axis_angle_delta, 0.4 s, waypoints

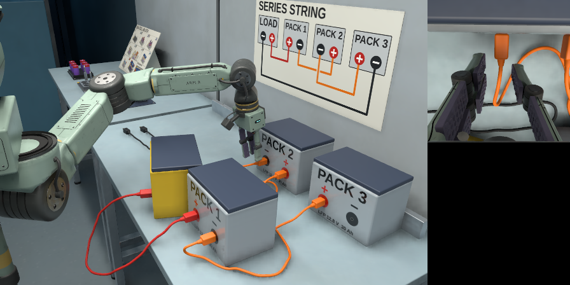R 807 139 87, 18 3 -98, 13 -99 0, 30. Base. Camera 323 -730 577, 34 84 -42, 92 -38 0

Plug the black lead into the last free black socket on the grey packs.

position: -7.9 12.2 1.5; rotation: -0.03 0.08 1.00 25.0
